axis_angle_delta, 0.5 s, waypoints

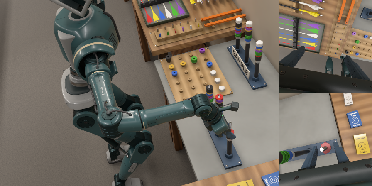R 461 -568 956, 49 0 -87, 0 -100 0, 44. L 507 303 1176, 0 0 -100, 0 -100 0, 110. Base. Camera 139 -1327 2049, 3 70 -72, 97 -20 -16

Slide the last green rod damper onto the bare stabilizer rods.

right position: -2.9 0.9 0.5
left position: 0.0 0.0 0.0
